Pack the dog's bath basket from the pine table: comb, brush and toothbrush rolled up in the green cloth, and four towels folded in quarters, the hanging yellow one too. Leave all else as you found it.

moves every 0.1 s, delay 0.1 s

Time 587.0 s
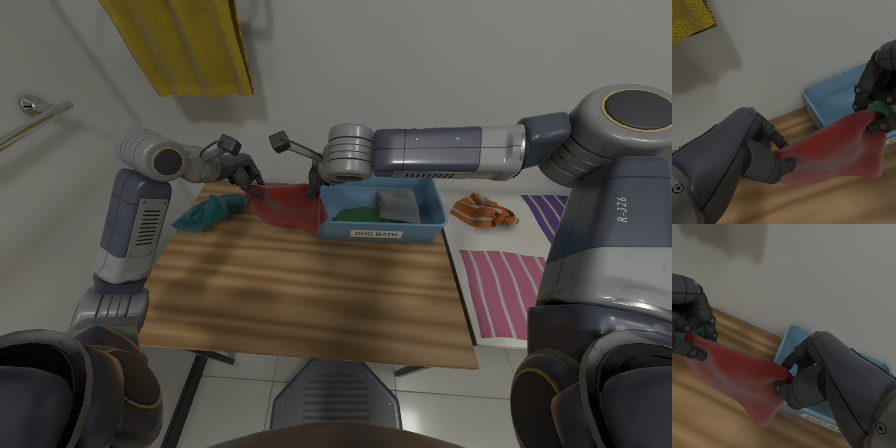C552 R486593348466594503504499600000t515537623i517559625m507545563r490543556l478542551e580535311 L454595350534594501498502400001t516466625i517444626m507455563r490457556l478458551e402602278 E500552

R468505474498498500500e468502508 L468505473t500487496i501513495
R469507474498498500500 L469507472498500501500t500488496i501511496
R470511473498498500500 L470511471497500501500t500492498i501507498
R471516472498498500500t501509497 L470516470497499500500m500500501r500500501l501501501
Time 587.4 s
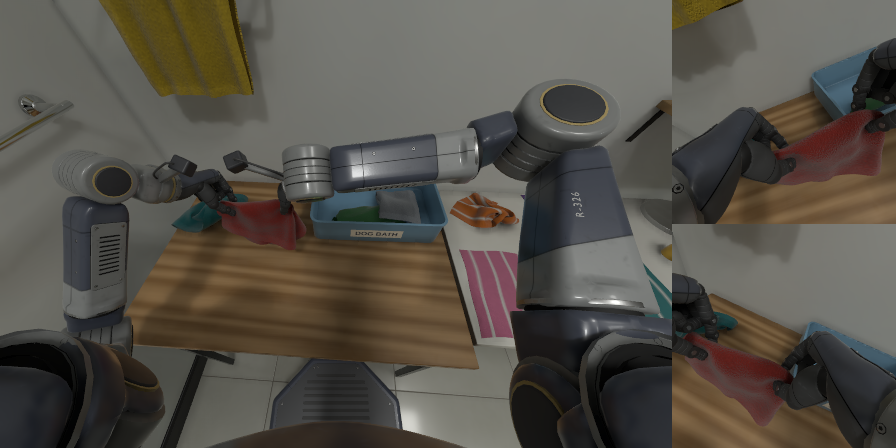C552 R471595337466594500502501600000t515537623i517559625m507545563r490543556l478542551e566536315 L439597338534594500498500400001t515466625i516444626m507455563r490457556l478458551e400608265 E500552

R471520472498497500500e467510504 L471520469497499500500m500500502
R473523473498497500500e467511502 L473523470r500501502
R476524476498498501500e470515501 L476524474498500501500t500490497i501509497
R482524482498498501500e479516501 L482524481497499501500t501491498i501508498
